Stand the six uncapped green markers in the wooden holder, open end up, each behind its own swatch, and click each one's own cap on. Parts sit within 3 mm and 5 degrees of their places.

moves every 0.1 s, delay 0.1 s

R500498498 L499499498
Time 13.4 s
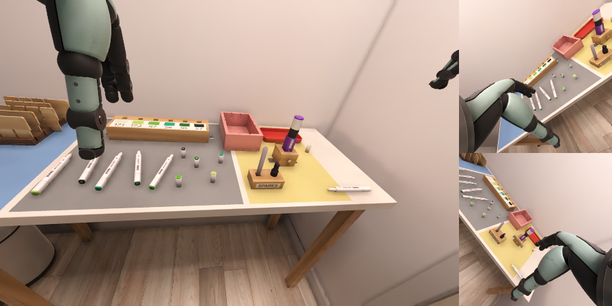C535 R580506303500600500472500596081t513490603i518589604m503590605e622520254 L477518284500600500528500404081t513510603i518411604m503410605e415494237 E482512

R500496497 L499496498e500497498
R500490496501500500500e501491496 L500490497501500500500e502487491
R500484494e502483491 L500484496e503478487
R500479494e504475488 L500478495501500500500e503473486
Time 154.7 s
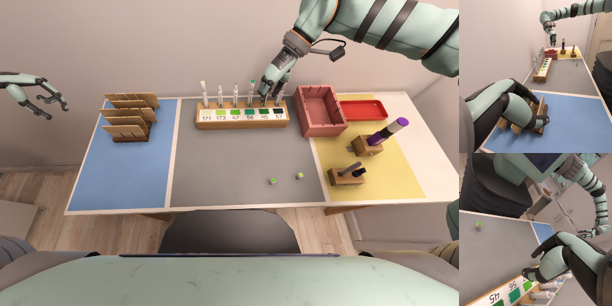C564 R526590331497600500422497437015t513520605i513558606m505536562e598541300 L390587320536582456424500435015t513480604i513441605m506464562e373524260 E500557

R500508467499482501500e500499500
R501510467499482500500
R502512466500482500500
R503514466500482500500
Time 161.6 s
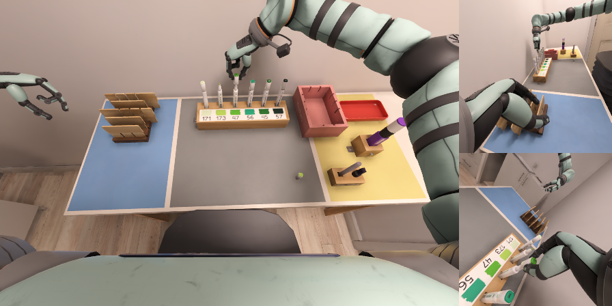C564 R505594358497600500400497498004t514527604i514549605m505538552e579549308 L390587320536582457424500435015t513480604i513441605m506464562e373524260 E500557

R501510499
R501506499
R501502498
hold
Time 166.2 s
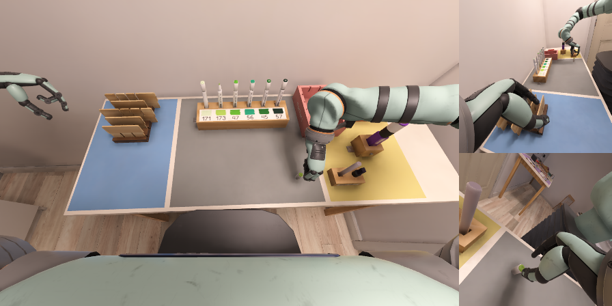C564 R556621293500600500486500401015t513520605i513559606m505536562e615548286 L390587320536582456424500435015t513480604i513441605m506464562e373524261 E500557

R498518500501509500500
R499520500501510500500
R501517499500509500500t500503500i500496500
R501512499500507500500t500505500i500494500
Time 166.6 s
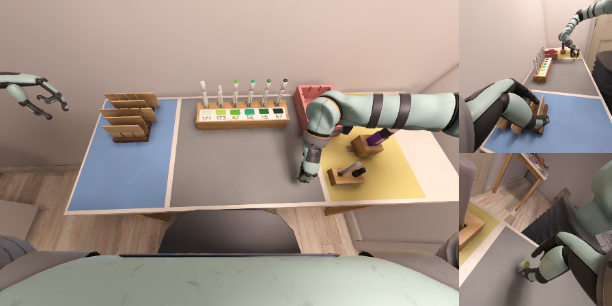C564 R555629293501600500474500403015t513520605i513559606m505536562e615554285 L390587320536582456424500435015t513480604i513441605m506464562e373524261 E500557

R500506499501504500500t500505500i500494500
R500502499t499505500i500493500
Rt500504500i501493500
R501499499t500504500i501493500
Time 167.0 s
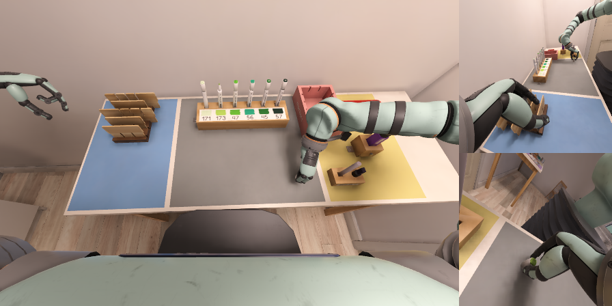C564 R555632293501600500469500405006t513525605i513551606m505536562e616555284 L390587320536582457424500435015t513480604i513441605m506464562e373524261 E500557

Rt500502500i500497499
Rt501506498i501493497m500500499
Rt501510497i502490496m500500497
R501498499t501512496i502489496
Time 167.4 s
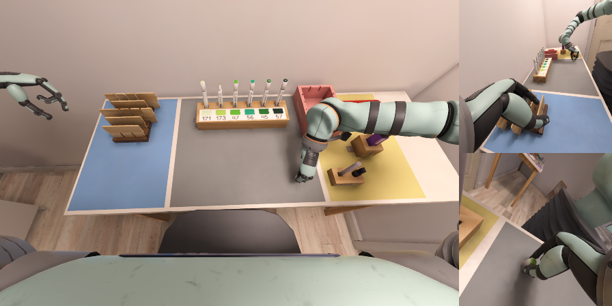C564 R556632293501600500469501405004t513526605i513549606m505537562e616555284 L390587320536582457424500435015t513480604i513441605m506464562e373524261 E500557

R500493499t501512496i502489496m500500497
R500486499m500500497
R500478499
R499471500t501511497m500500497
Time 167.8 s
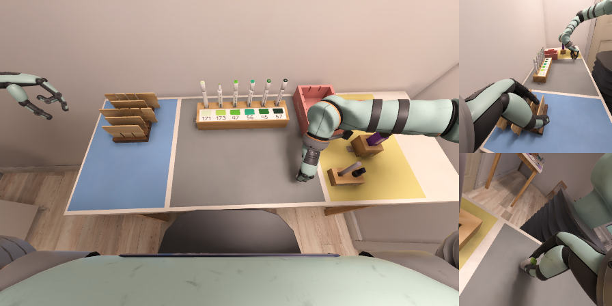C564 R555628293501600500469501405003t513527604i514549606m505537558e617552284 L390587320536582456424500435015t513480604i513441605m506464562e373524261 E500557

R493470505499504501500
R485472512498509501500
R475475519497513500500m500500498
R468478525497516500500
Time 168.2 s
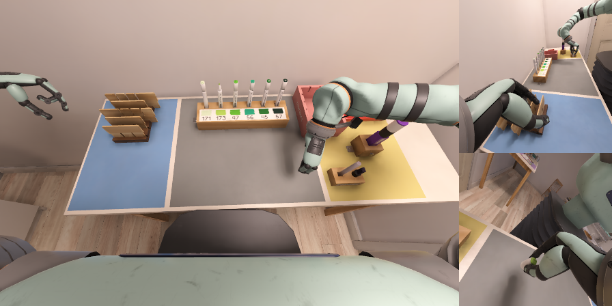C564 R550615297500600499461499408003t513527604i514549606m505537556e615549287 L390587320536582457424500435015t513480604i513441605m506464562e373524261 E500557

R465480529497518501500e480502520
R463481531498519501500m500501498
R463481532498518500500
R464481532498518501500
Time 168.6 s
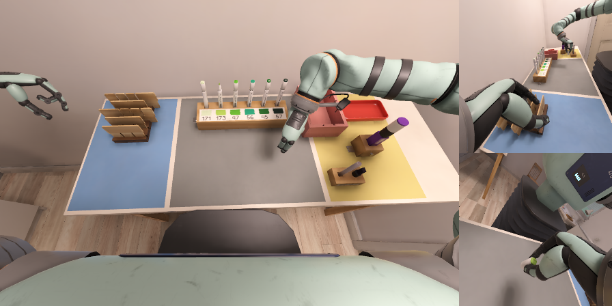C564 R534607310499600494438495422004t513527604i514549606m505537553e605550295 L390587320536582456424499435015t513480604i513441605m506464562e373524260 E500557

R464481533499518501500
R465482533500517500500
R465481535501517500500
R466481535500518500500
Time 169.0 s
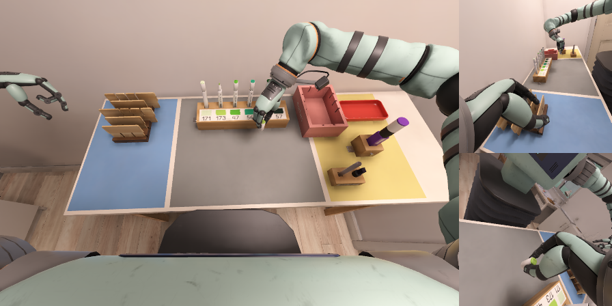C564 R518599325498600492420493441004t513527604i514549606m505538553e593549303 L390587320536582457424499435015t513480604i513441605m506464562e373524260 E500557

R467480535501518500500
R468479535502518500500
R470479536502518499500
R471480536502518499500
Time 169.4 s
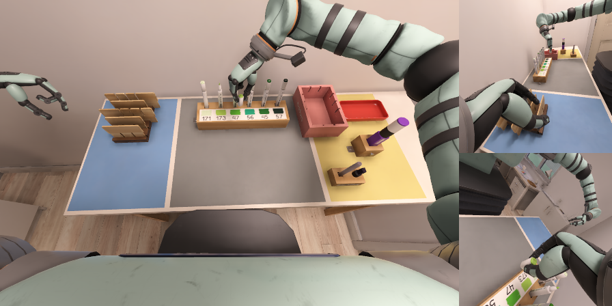C564 R503590340497600493407494464004t513527604i514549606m505538553e579546308 L390587320536582457424500435015t513480604i513441605m506464562e373524260 E500557

R474483535504519498500
R479487531504518497500
R487499523504515498500
R494511514503511499500
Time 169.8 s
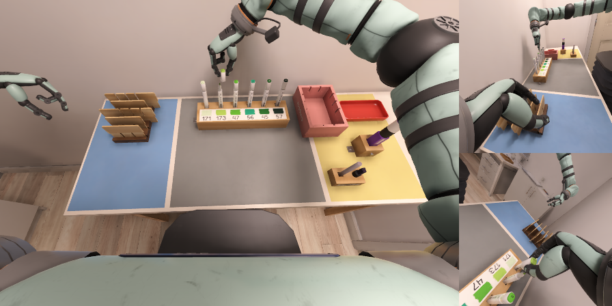C564 R493584355499600496401498490004t513527604i514549606m505538553e568542311 L390587320536582457424500435015t513480604i513441605m506464562e373524260 E500557

R499510507503506499500t502512496i501489496
hold
hold
hold
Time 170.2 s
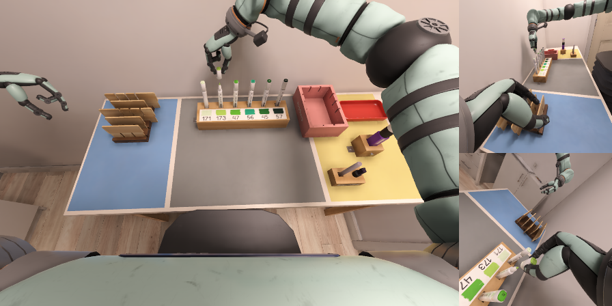C564 R491588358500600499400500497004t514527604i513549605m505538553e567544311 L390587320536582457424500435015t513480604i513441605m506464562e373524260 E500557

R501501498
R501503497501501501500
R501505497
R501507497
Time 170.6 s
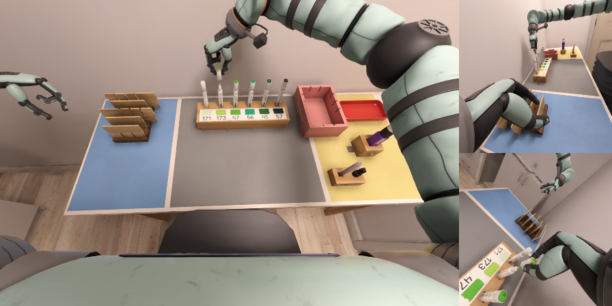C564 R491589358499600500400499498004t514527604i513549606m505538553e568545311 L390587320536582456424500435015t513480604i513441605m506464562e373524260 E500557

R501510498
R501513499
R501513499
R501512498
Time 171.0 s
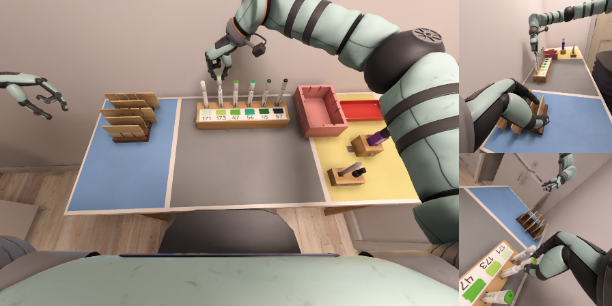C564 R491595358499600500400499498004t514527604i513549606m505538553e568548310 L390587320536582457424500435015t513480604i513441605m506464562e373524260 E500557

R501509498
R502506499
R502503499t501511497
hold
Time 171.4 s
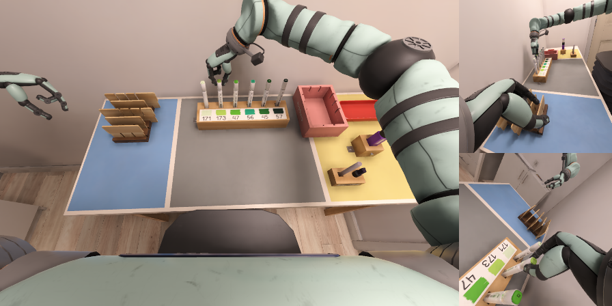C564 R491599358499600500400499498004t514527604i513549606m505538553e568550310 L390587320536582457424500435015t513480604i513441605m506464562e373524260 E500557

hold
hold
Rt500506498i501494498
R501499499t500500499i500499500
Rt500499500i500501500
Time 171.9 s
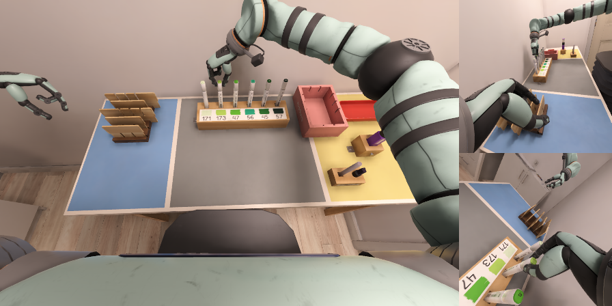C564 R491599358499600500400499498004t514527604i513549606m505538553e568550310 L390587320536582457424500435015t513480604i513441605m506464562e373524260 E500557

R501500498t500499500i500502500
R501499498t500498500i500502499
R501497499t500497500i499503500
R501491499t500493500i500508500m500499504
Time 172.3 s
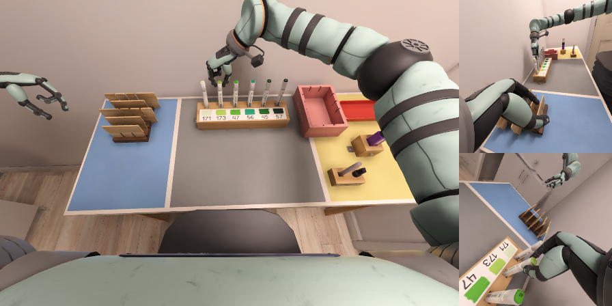C564 R491599357499600500400499498008t514524604i513551605m505538553e568550310 L390587320536582456424500435015t513480604i513441605m506464562e373524260 E500557

R501486498t500495500i500507500
R501480498t499498500m500499507
R501477498m500500505
R501484499m500500505
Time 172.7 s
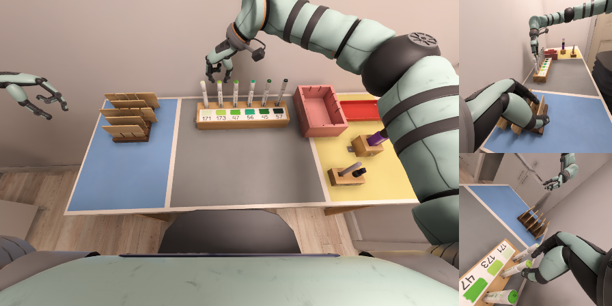C564 R491593357499600500400499498015t513519604i513558605m505536558e568546310 L390587320536582456424500435015t513480604i513441605m506464562e373524260 E500557

R501493499m500500502
Rm500500502
hold
hold
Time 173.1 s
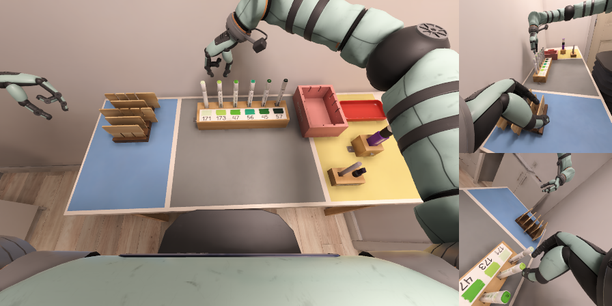C564 R491590358499600500400499498015t513520604i513559605m505536562e568545310 L390587320536582456424500435015t513480604i513441605m506464562e373524260 E500557

Rt513504500i500507500m500500505
Rt534521494i501527498m498509526
Rt542538481i505549486m496544543
Rt531550467i507549480m498581525
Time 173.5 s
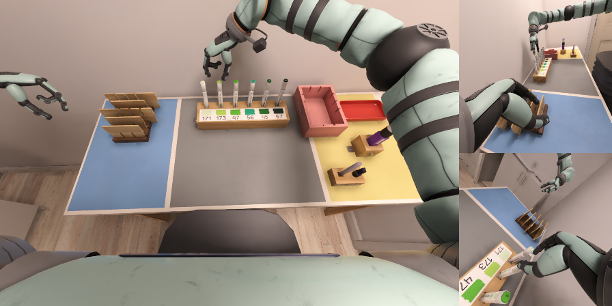C564 R491590358499600500400499498016t544536600i514585603m504545589e568545311 L390587320536582457424500435015t513480604i513441605m506464562e373524260 E500557

Rt503552462i507533481m500583497
Rt492534474i506516487
Rt491515489i503504497m501512492
Rt498499502i498491508m500495504
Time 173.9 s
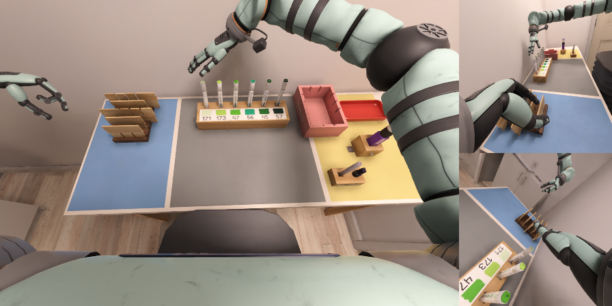C564 R491590358499600500400499498024t551585563i522618584m503625589e568545311 L390587320536582456424500435015t513480604i513441605m506464562e373524260 E500557

Rt497489508i493466521m500462516
Rt489477511i492441521m500427500
Rt479467506i496436511m501426473
Rt473464497i499454501m502451461
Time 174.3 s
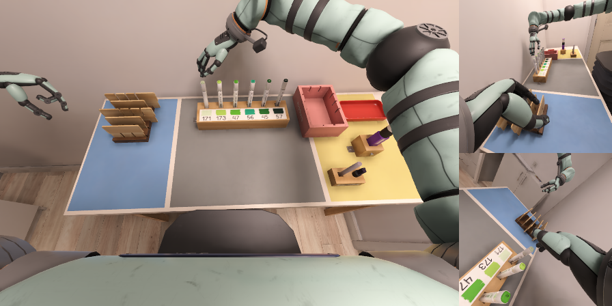C564 R491590358499600500400499498000t540565575i513565608m503554594e568545311 L390587320536582457424500435015t513480604i513441605m506464562e373524260 E500557

Rt479475493i501478497
Rt487484495i500494499
Ri500499500m501498494
R500498498500499501500i500498500m500500496
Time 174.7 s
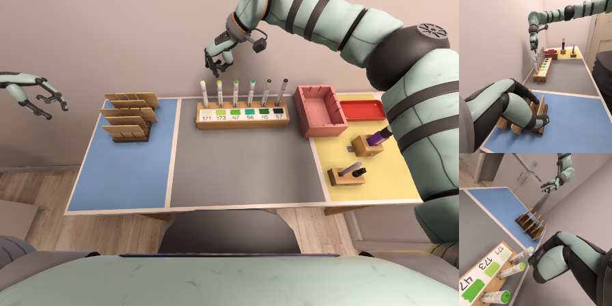C564 R491590358499600500400499498000t519539568i514544606m505536566e568545311 L390587320536582457424500435015t513480604i513441605m506464562e373524260 E500557

R493494499499498504500t498498499i500496499m500500497
R485492500498497507500
R481495500496497511500
R481501499495499513500i500499500
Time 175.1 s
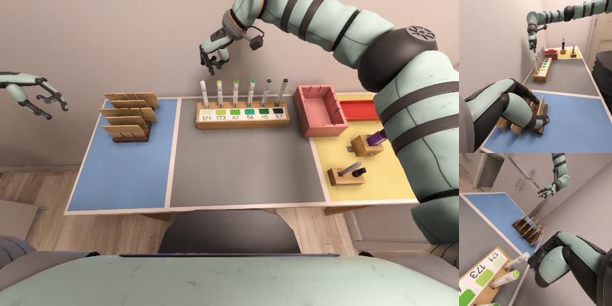C564 R485588358489599496401489494000t518537568i514541605m505536563e563548311 L390587320536582457424500435015t513480604i513441605m506464562e373524260 E500557

R486509498495501512500
R491512498496501510500
R497508499498501506500
hold
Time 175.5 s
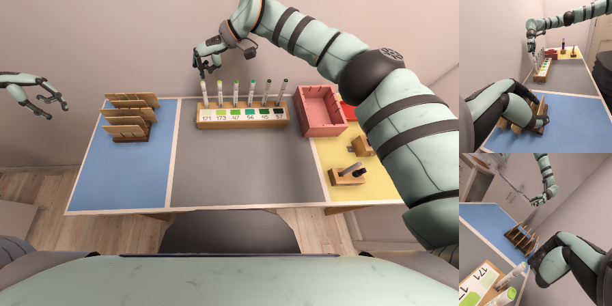C564 R480593358475596490403475497000t517537567i514540605m505536563e561555310 L390587320536582456424500435015t513480604i513441605m506464562e373524260 E500557

hold
hold
R501499498
R500505498
R500511497
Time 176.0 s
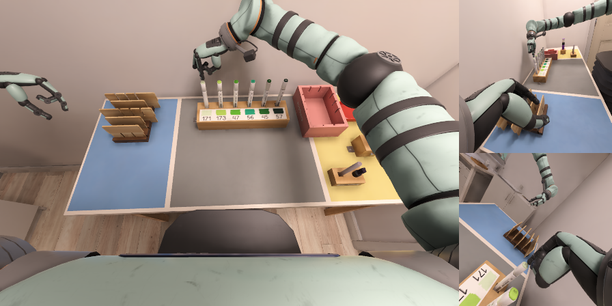C564 R479594357475596490403474497000t517537567i514540605m505536563e561556310 L390587320536582457424500435015t513480604i513441605m506464562e373524260 E500557

R501512497
R502513498
R502515499
R502515501
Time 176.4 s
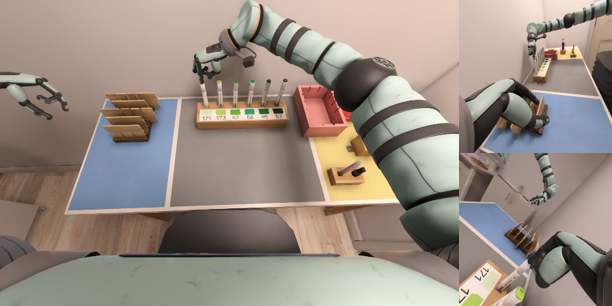C564 R479596358474596491404473497000t517537567i514543606m505536563e560558311 L390587320536583457424500435015t513480604i513441605m506464562e373525262 E500557

hold
R501515501
Ri501494498
hold
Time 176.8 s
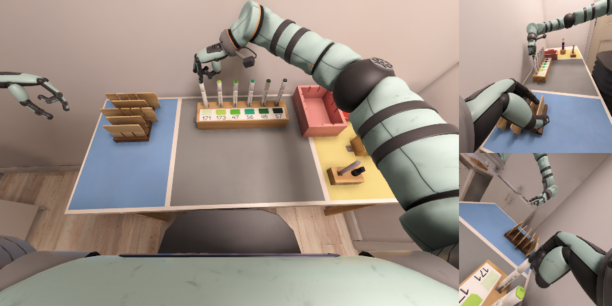C564 R479596358473596490404472497000t517537567i514546606m505536563e560558311 L390587321536582457424500435015t513480604i513441605m506464562e373525263 E500557

Ri501493498
Ri502490497
R501500501500500500500i502489497
R501499501500500498500i502491497
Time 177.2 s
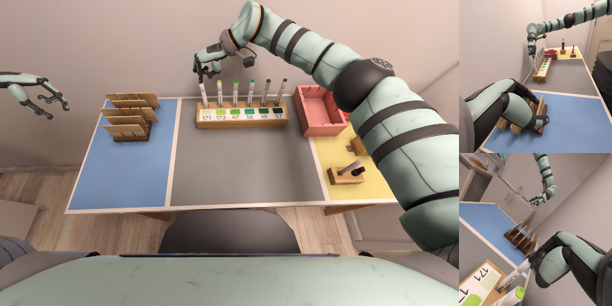C564 R479596358472596491404472497000t517537567i515539604m505536563e560558311 L390587321536582457424500435015t513480604i513441605m506464562e373525262 E500557

R500498499i501495498
R502490496i500497499
R504483496i500497499
R514484497i499503501
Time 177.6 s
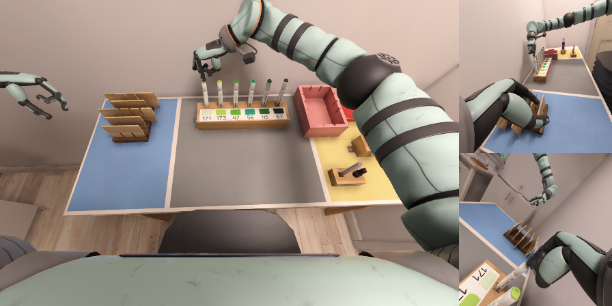C564 R480592357474596491404474497000t517537567i515536603m505536563e562555310 L390587320536582457424500435015t513480604i513441605m506464562e373524260 E500557

R525491499i500502501
R530499500
R529504500i500501500
R518503499i499502501
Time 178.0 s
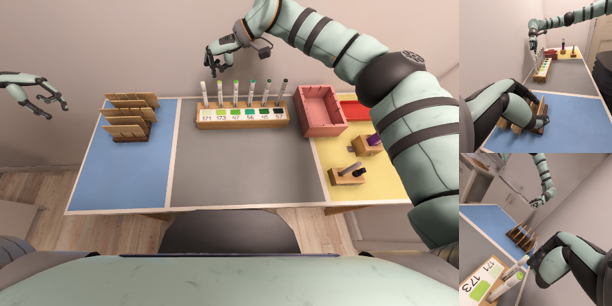C564 R491591358474596491404474497000t517537567i515538604m505536563e571555309 L390587320536582456424500435015t513480604i513441605m506464562e373524260 E500557

Ri499501500
hold
hold
R501499499
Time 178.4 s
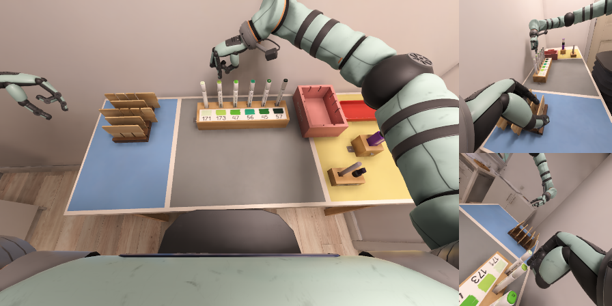C564 R492592358474596490403474497000t517537567i515537604m505536563e572555309 L390587320537582457424500435015t513480604i513441605m506464562e373524260 E500557

R501506500i500501500
R501515500
R500517500
R500514499i500501500
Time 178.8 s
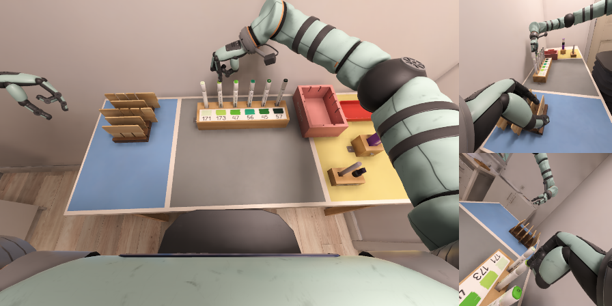C564 R492596358474596491404473497000t517537567i515537603m505536563e571557309 L390587320536582457424500435015t513480604i513441605m506464562e373524260 E500557

R501516499
R501516500
R501517501i499502501
Ri499503501
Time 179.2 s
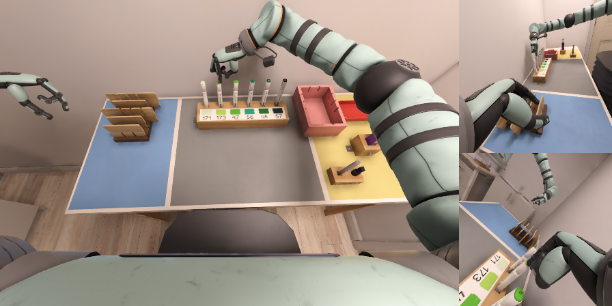C564 R492596360473596491404473497000t517537568i515537603m505536563e570558311 L390587321536582457424500435015t513480604i513441605m506464562e373525263 E500557

R502516501
Ri499503501
hold
hold
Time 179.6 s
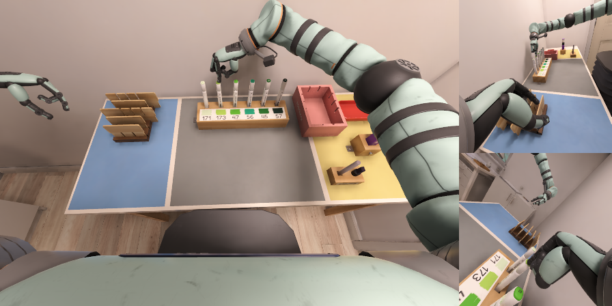C564 R492596359473596491404473497000t517537567i514540605m505536563e570558310 L390587321536582457424500435015t513480604i513441605m506464562e373525263 E500557

R501499501i499503501
R501497500
R500491499
R503483497i500500499
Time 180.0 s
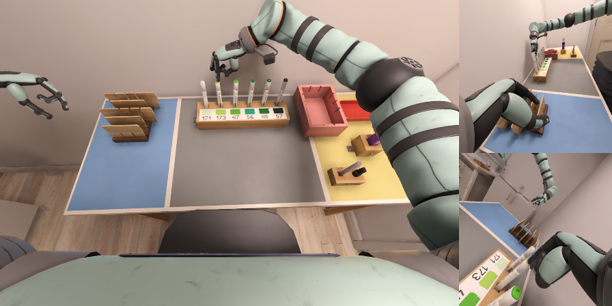C564 R492595358474596490404474497000t517537567i514543605m505536563e571556308 L390587320536582456424499435015t513480604i513441605m506464562e373524260 E500557

R514483497i500498499
R525490497
R530499499i500497500
R529504501
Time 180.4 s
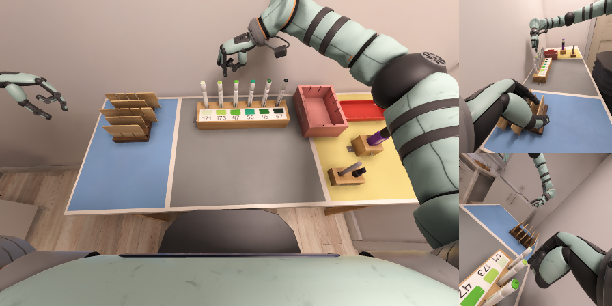C564 R501591359474596491404474497000t517537567i514541605m505536563e578554308 L390587320536582457424500435015t513480604i513441605m506464562e373524260 E500557

R518504501i500499500
hold
hold
hold
